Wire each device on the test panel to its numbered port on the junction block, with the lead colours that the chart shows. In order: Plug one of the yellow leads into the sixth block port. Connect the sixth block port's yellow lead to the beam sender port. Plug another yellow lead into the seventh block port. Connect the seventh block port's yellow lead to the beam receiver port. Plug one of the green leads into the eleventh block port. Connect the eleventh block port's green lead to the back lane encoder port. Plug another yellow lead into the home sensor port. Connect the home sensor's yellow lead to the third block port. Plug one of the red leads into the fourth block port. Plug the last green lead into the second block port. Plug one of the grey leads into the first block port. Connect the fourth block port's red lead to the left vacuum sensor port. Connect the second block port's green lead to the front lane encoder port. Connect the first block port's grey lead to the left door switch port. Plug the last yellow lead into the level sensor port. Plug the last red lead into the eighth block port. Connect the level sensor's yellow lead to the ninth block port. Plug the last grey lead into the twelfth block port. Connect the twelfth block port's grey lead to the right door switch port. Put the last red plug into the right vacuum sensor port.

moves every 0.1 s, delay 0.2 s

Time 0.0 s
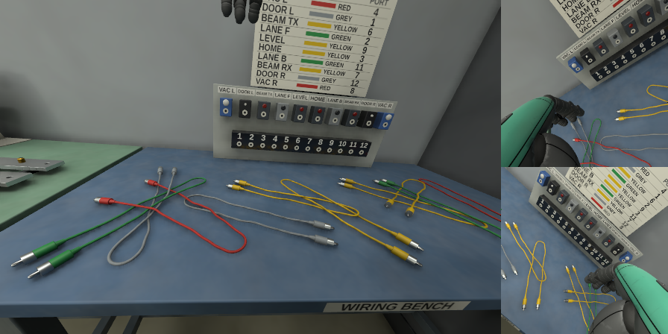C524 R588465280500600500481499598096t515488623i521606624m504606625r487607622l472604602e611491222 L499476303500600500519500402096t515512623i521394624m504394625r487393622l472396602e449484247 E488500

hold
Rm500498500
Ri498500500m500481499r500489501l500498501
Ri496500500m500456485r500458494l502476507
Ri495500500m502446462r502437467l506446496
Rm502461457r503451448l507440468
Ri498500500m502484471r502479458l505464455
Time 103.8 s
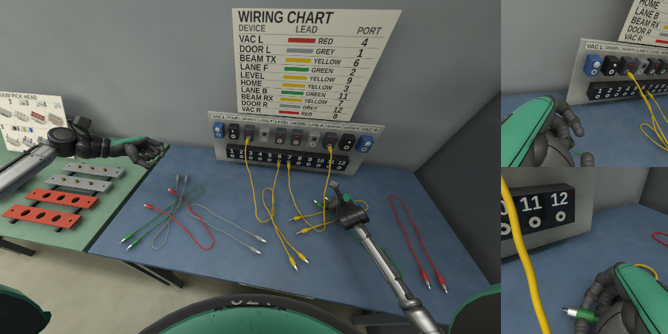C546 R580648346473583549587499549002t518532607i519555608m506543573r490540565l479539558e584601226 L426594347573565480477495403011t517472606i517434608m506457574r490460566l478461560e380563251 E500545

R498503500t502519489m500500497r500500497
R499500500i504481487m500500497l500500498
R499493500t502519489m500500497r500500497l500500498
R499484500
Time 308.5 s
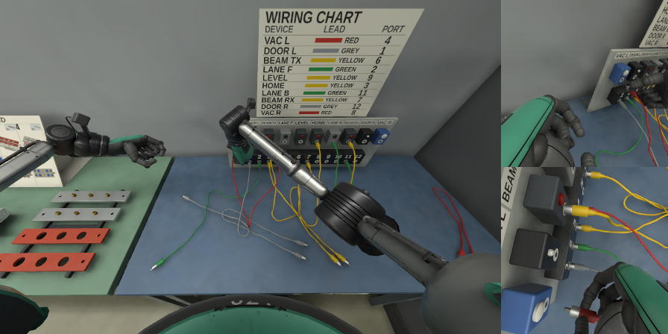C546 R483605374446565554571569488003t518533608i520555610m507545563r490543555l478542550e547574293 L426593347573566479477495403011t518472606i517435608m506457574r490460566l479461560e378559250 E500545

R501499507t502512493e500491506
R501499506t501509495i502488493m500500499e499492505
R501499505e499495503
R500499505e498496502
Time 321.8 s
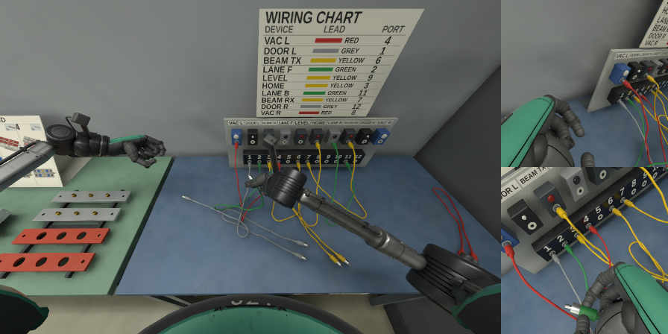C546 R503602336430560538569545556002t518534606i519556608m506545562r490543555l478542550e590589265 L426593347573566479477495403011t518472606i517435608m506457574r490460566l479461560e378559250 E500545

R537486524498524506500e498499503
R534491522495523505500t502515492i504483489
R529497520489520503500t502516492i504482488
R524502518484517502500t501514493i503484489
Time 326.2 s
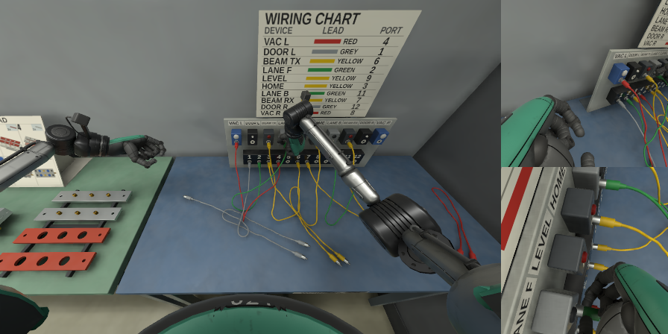C546 R531604383453570555580560492001t514535605i519556608m506545563r490543555l478542550e571579288 L426592347573566480477495403011t518472606i517435608m506457574r490460566l479461560e378559251 E500545

Rt505517490i504481488
hold
hold
Ri504481488
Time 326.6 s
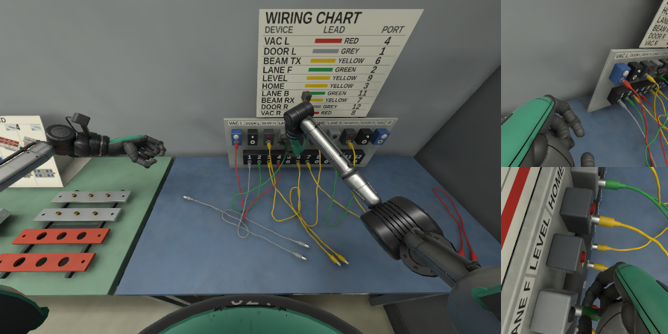C546 R531604382453570555580560492001t515535606i518556608m506545563r490543555l478542550e572580286 L426593347573566479477495403011t518472606i517435608m506457574r490460566l479461560e378559251 E500545

Rt504514493i503486491m500500502r500500502l500499501
Rt503504497i501497496m500499506r500499504l501498505
Rt502496501i499507499m500497509r500498508l501497506
Rt503493503i499509500m500499508r500499505l501498506
Rt502492503i499508500m500499505
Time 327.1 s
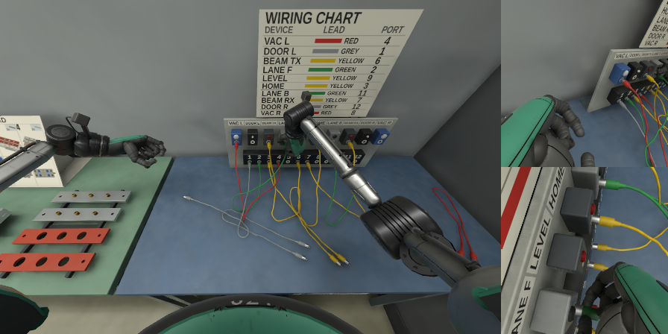C546 R531604382453569555580560492002t516534605i518559607m506543568r490541560l478540555e572580286 L426593347573566479477495403011t518472606i517435608m506457574r490460566l479461560e378559251 E500545

Rt500496500i499504500m500501504r500500503l500500503
R500501502t500500498i500501500m500501504
Ri500499500m500501505
Rm500501505r500499501
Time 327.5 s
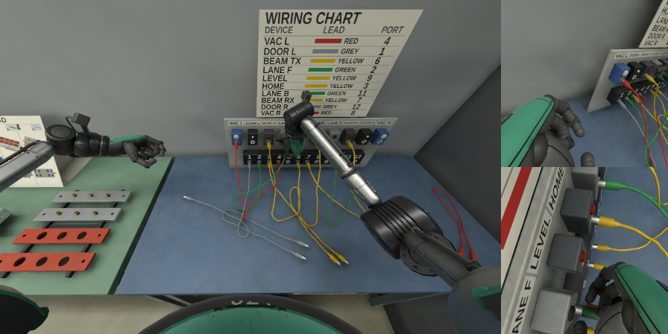C546 R531604382453569555580560492013t517527607i517567607m506543571r490541565l478539559e572580287 L426593347573566480477495403011t518472606i517435608m506457574r490460566l479461560e378559251 E500545

Rm500501505
R501501501
R502499500
R507493496m499501503
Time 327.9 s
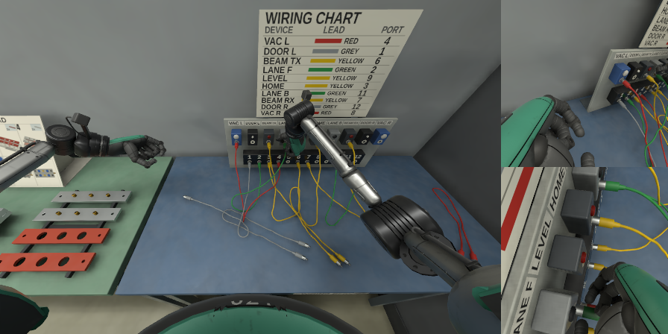C546 R531604382453569555580560492011t518528606i517566607m507543575r490540566l478539560e572580287 L426593347573566480477495403011t518472606i517435608m506457574r490460566l479461560e378559251 E500545

R512485490e514498497
R516479481m500500499
R516476474500499499500m500500498
R513477475500495496500
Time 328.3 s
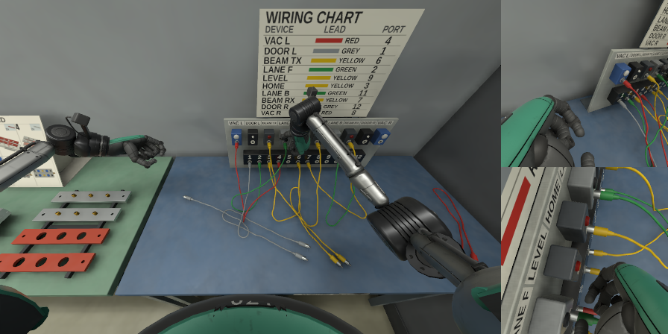C546 R536598378453569555580560492012t518528606i517566607m506544577r490540566l478539560e577580284 L426593347573566479477495403011t518472606i517435608m506457574r490460566l479461560e379559250 E500545

R508478481500490491500m500500498
R503484484501485486500
R500490483502482484500
R500496480504482483500
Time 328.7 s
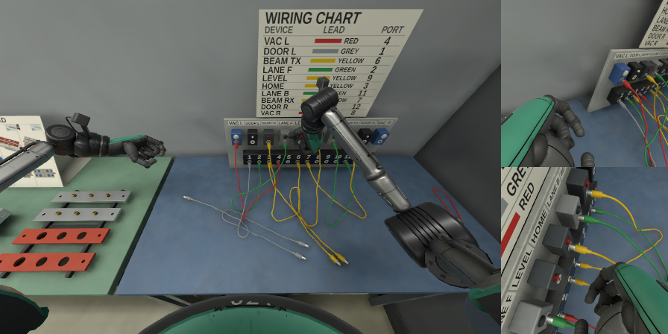C546 R539590369455574550587550504012t518528606i517566607m506544574r490540566l478539560e584579282 L426593347573566479477495403011t518472606i517435608m506457574r490460566l479461560e378559250 E500545

R500498478505482483500
R500499477506482484500e524494487
R499499477507482484500
R499500477508482485500
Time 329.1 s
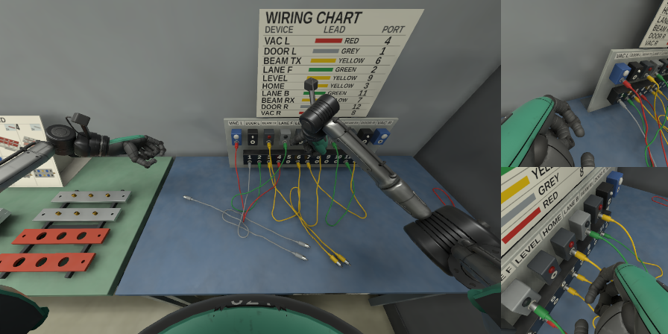C546 R540589359462581545592526530012t518528606i517566607m506544574r490540566l478539560e593577278 L426593347573566479477495403011t518472606i517435608m506457574r490460566l479461560e378559250 E500545

R499500478508482486500
R500500484506488490500
hold
hold
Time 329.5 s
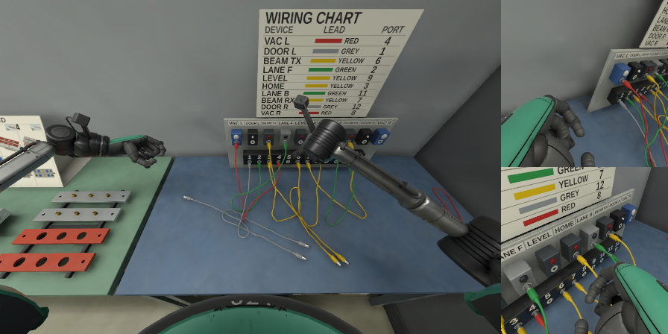C546 R539589351468583546585504552012t518528606i517566607m506544574r490540566l478539560e602575271 L426593347573566479477495403011t518472606i517435608m506457574r490460566l479461560e378559250 E500545

hold
hold
hold
B498501506
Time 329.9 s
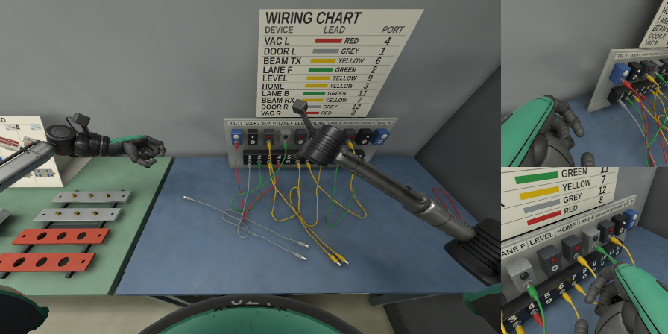C546 R539589350468583546585503553012t518528606i517566607m506544574r490540566l478539560e602575271 L426593347573566479477495403011t518472606i517435608m506457574r490460566l479461560e379559250 E500545

B493503517
B488505531
B482507545
B477508557
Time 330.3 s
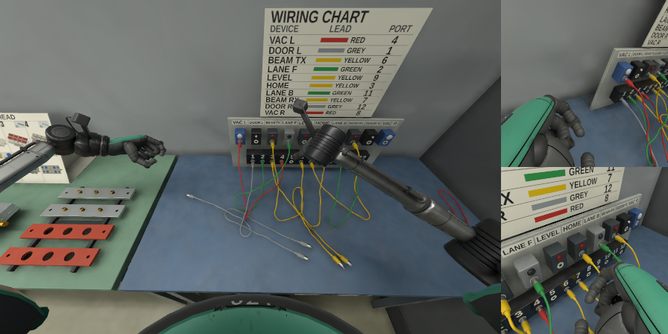C547 R539590350468583546585504553012t518528606i517566607m506544574r490540566l478539560e601575270 L426593347572566479477495403011t518472606i517435608m506457574r490460566l479461560e378559249 E500545

B474509566
B472510572
B470511576
B469510577
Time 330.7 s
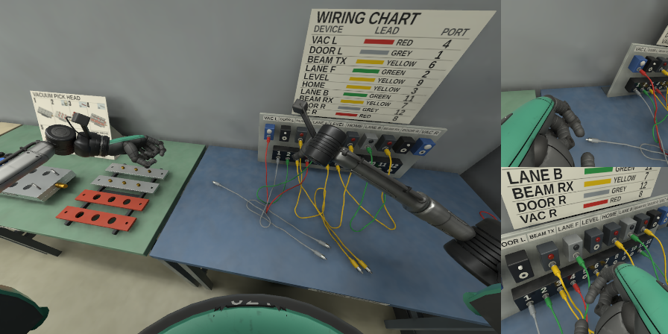C546 R540589351468583546585503553012t518528606i517566607m506544574r490540566l478539560e602575271 L426593347573566479477495403011t518472606i517435608m506457574r490460566l479461560e379559250 E500545

B470510574
B473510568
B477509560
B481507549
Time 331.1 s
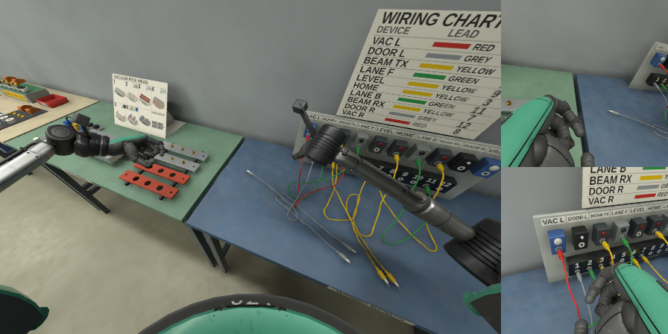C546 R540589351468583546585503553012t518528606i517566607m506544574r490540566l478539560e602575272 L426593347573566480477495403011t518472606i517435608m506457574r490460566l479461560e379559251 E500545

B486505536
B491503522
hold
hold
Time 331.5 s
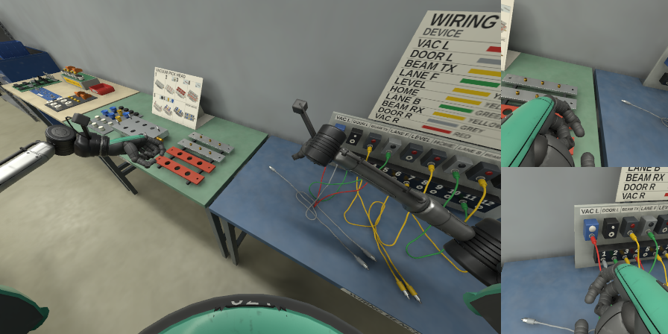C546 R540589351468583546585503553012t518528606i517566607m506544574r490540566l478539560e602575272 L426593347573566480477495403011t518472606i517435608m506457574r490460566l479461560e379559251 E500545

hold
hold
hold
hold
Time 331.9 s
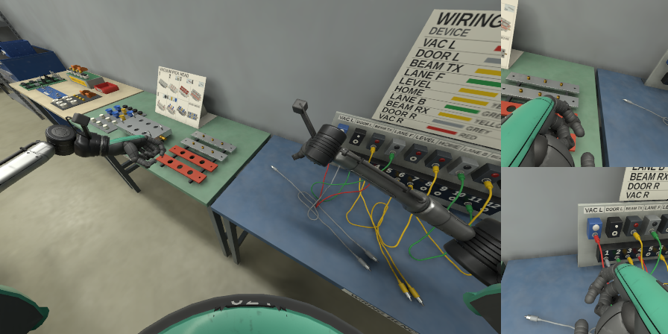C546 R539589350468583546585504553012t518528606i517566607m506544574r490540566l478539560e602575271 L426593347573566479477495403011t518472606i517435608m506457574r490460566l479461560e378559250 E500545

E495500
E474500
E444500
E415500
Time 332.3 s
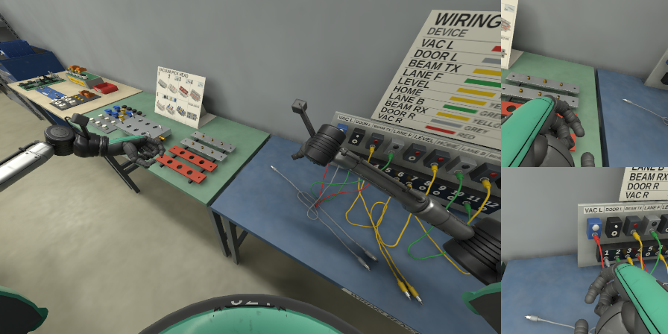C546 R536589351467583545584503555012t518528606i517566607m506544574r490540566l478539560e601575274 L423593345573566481479495402011t518472606i517435608m506457574r490460566l479461560e378559247 E498545

E403500
E413500
E443500
hold
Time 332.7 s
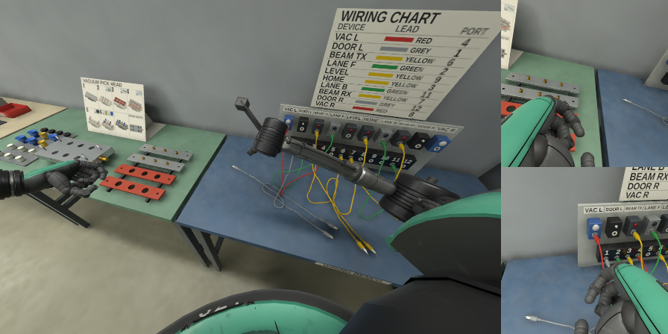C546 R491589356453583531559503581012t518528606i517566607m506544574r490540566l478539560e579575306 L387593311575566508515495401011t518472606i517435608m506457574r490460566l479461560e379559203 E478545

hold
hold
hold
hold
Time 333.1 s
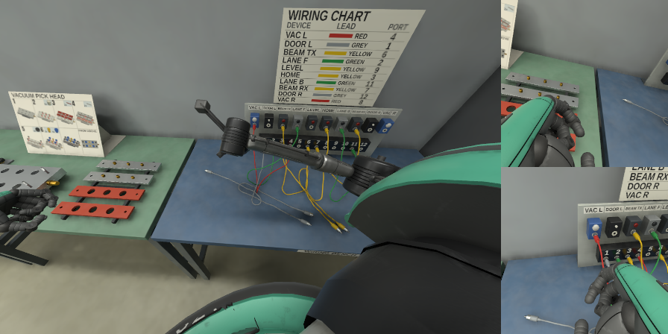C546 R478589355450583526551503586012t518528606i517566607m506544574r490540566l478539560e570575314 L380593299574566516525495403011t518472606i517435608m506457574r490460566l479461560e383559191 E472545

hold
R489512516500499500500
R478525532501498500500
R472532539501497499500
R472532539501497499500e475504504
R474533536502497500500e475503503
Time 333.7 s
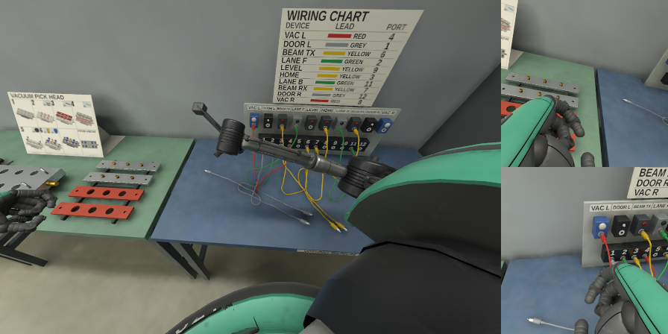C546 R472596363450583525549503587012t518528606i517566607m506544574r490540566l478539560e564577315 L380593299574566516525495403011t518472606i517435608m506457574r490460566l479461560e382559191 E472545

R477536532e476505501
R483543523502498500500e481508497
R489548515502497500500e486510494
R493548509e489511492
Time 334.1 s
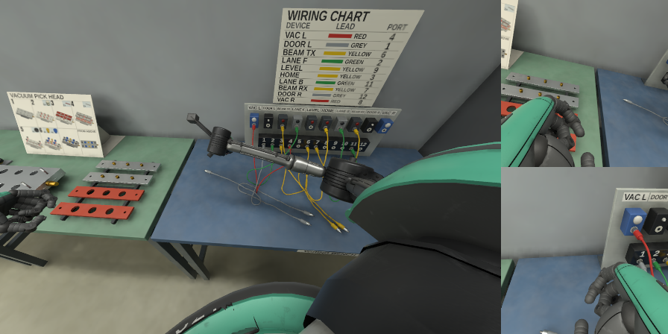C546 R462611378450583525546501589012t518528606i517566607m506544574r490540566l478539560e554579315 L380593299574566516525495403011t518472606i517435608m506457574r490460566l479461560e383559191 E472545

R494545505e489510492
R495539503501499500500
R495532502
R497519501
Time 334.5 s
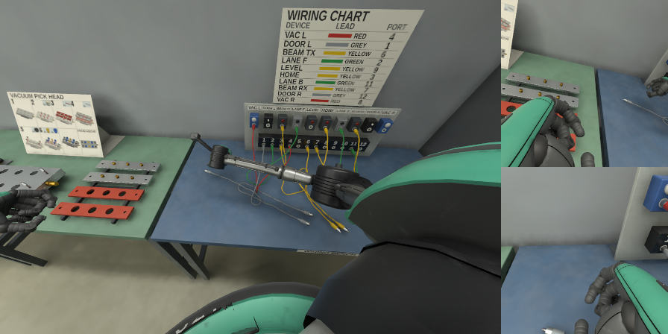C546 R459630381450583524544500590012t518528606i517566607m506544574r490540566l478539560e549583312 L380593299574566516525495403011t518472606i517435608m506457574r490460566l479461560e383559191 E472545

R499507500
hold
R500500500
hold
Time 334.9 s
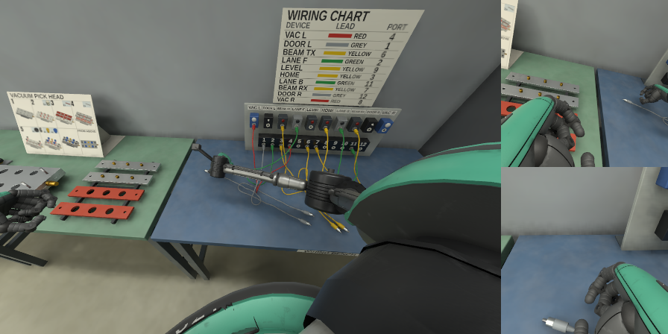C546 R458637382450583524543500590012t518528606i517566607m506544574r490540566l478539560e547584311 L380593299574566516525495403011t518472606i517435608m506457574r490460566l479461560e383559191 E472545

R498501500
R491507502
R483513504
R480517505
R481516505500499500500
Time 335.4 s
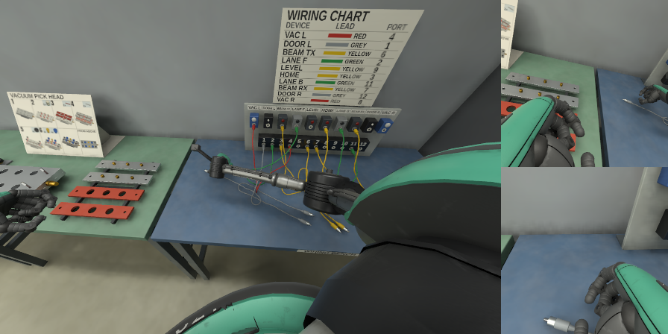C546 R455639382450583524543500590012t518528606i517566607m506544574r490540566l478539560e542584310 L379593299574566516525495403011t518472606i517435608m506457574r490460566l479461560e382559191 E472545

R487515503
R494513502
R499512501
R500511500
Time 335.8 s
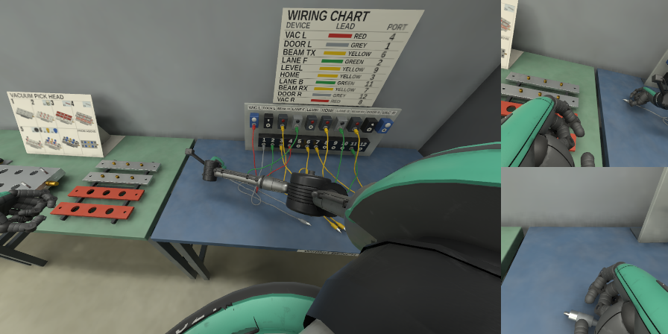C546 R448646384449583523542500591012t518528606i517566607m506544574r490540566l478539560e533584309 L380593299574566516525495403011t518472606i517435608m506457574r490460566l479461560e383559191 E472545

hold
R500503499
hold
R500501500t500504500i501495500
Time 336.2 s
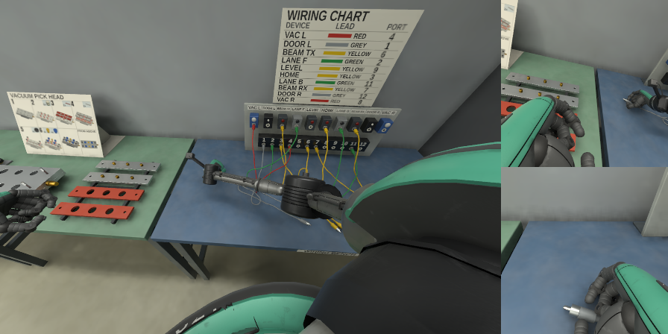C546 R448649384449583524542500591012t518528606i517566607m506544574r490540566l478539560e531584308 L380593299574566516525495403011t518472606i517435608m506457574r490460566l479461560e383559191 E472545

Rt500504501
Ri500495500
Rt499498500i500495500
Ri500495500
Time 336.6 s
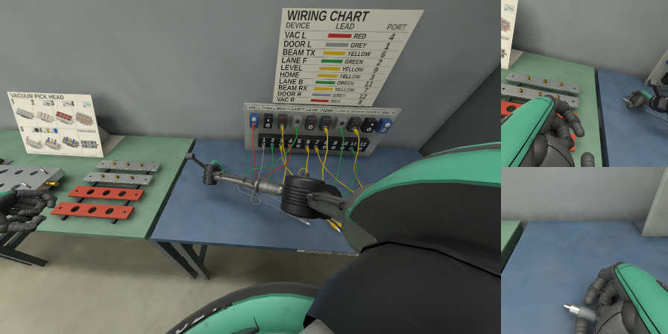C546 R448649384449583524542500591007t518531606i518562608m506544574r490540566l478539560e531584308 L380593299574566516525495403011t518472606i517435608m506457574r490460566l479461560e383559191 E472545

Ri500495500
R500499500i500495500
R500495500i500499500
R500489500t500507498i501494496m500500499r500500499l501500499
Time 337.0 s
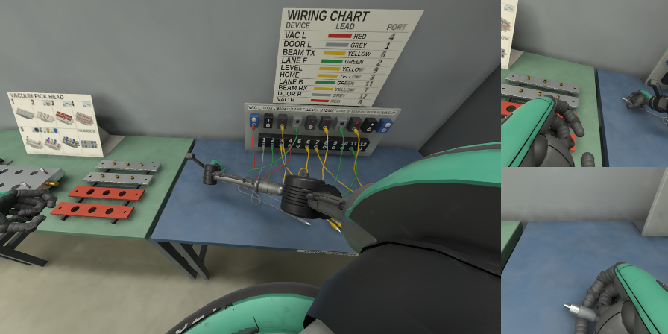C546 R448649384449583524542500591006t518529606i518557608m506544574r490540566l478539560e531584308 L380593299574566516525495403011t518472606i517435608m506457574r490460566l479461560e383559191 E472545

R500482500t501514495i502489493m500500497r500500497l501500497
R500476500t501509497i502493496e509495508
R500471500t501508497i500492496m500500497r500500497l501501497e510493509
R500476500i498491495m500500497r500500497l501501497
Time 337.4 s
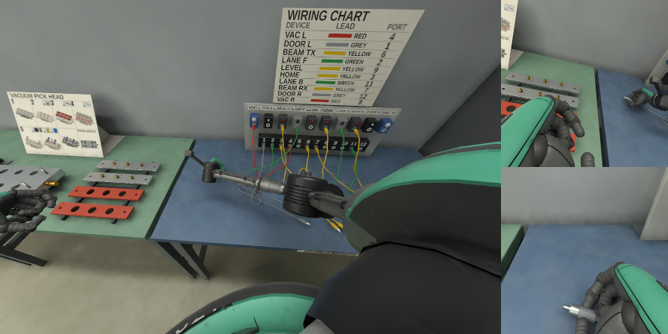C546 R448644384449583524542500591002t517532606i522555607m506544572r490540564l479539558e535584310 L380593299574566516525495403011t518472606i517435608m506457574r490460566l479461560e383559191 E472545

R500488500t501509495i500489493m500500497
Ri501489494m500500497r500501497l500500498
Rt501506496i500491495m500500497l500500498
Rm500500497r500501497l500500498
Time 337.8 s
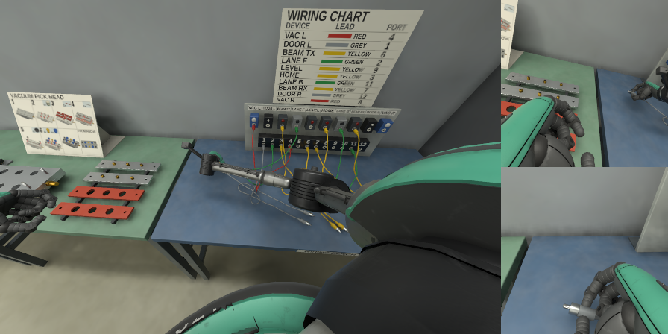C546 R448637384449583524542500591001t517534606i521556608m506544568r490540560l479540554e537582311 L379593299574566516525495403011t518472606i517435608m506457574r490460566l479461560e383559191 E472545

Rm500500497l500501498
Ri502490494r500501498
Rm500501498l500501499
hold
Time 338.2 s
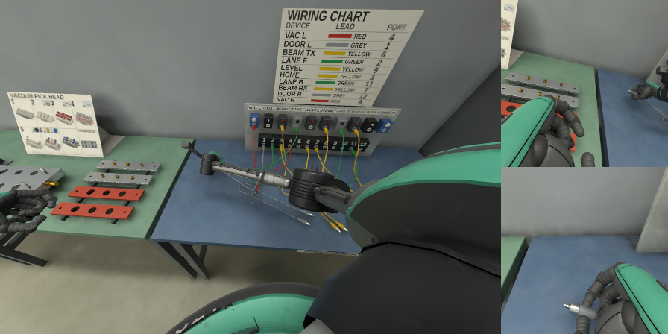C546 R448637384449583524542500591002t518534606i519557609m506544564r490541557l478540552e537582311 L380593299574566516525495403011t518472606i517435608m506457574r490460566l479461560e383559191 E472545

Rr500501499l500501499
hold
hold
R503478496499508500500
R507457493499516500500
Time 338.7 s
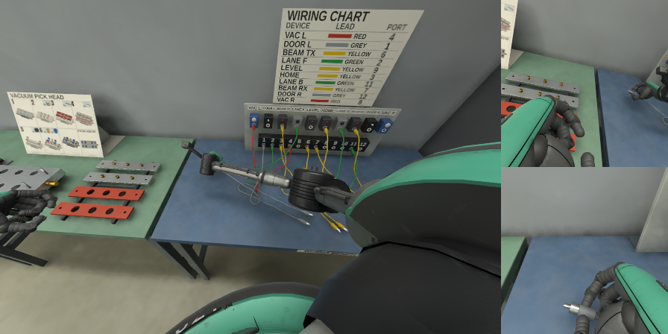C546 R448637384449583524542500591002t518534606i519557609m506545563r490542556l478542551e537582311 L380593299574566516525495403011t518472606i517435608m506457574r490460566l479461560e383559191 E472545

R511447491499520501500t500506496i501489493
R514451490500520502500t500508495i502487492e500494506
R519458489502520504500t500510495i503486491
R527465489504520506500t501512493i504484489
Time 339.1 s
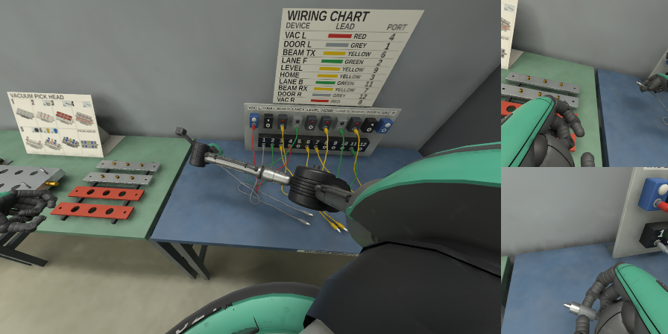C546 R453618381455582535563502577002t518534606i518556609m506545563r490542556l478542551e537581313 L380593299574566516525495403011t518472606i517435608m506457574r490460566l479461560e383559191 E472545

R536474487507520508500t501514492i504483488
R542481485510520509500t501515491i504482487
R547487486512520509500
R549489490513520508500
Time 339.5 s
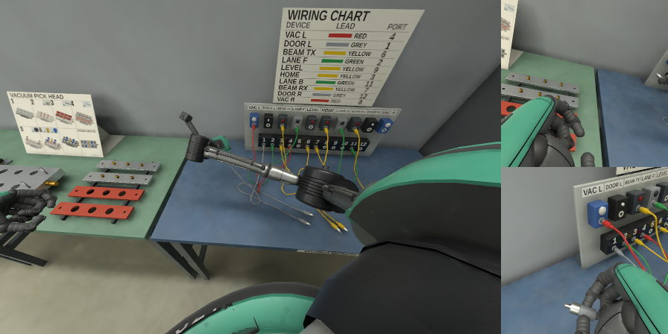C546 R467606377459574554582504557001t517534606i519556608m506545563r490542556l478542551e545584311 L380593299574566516525495403011t518472606i517435608m506457574r490460566l479461560e383559191 E472545

R550489495512520507500e524512485
R549489500511520506500e516517479
R548488506510520504500e507520476
R547488510508519502500e500519477
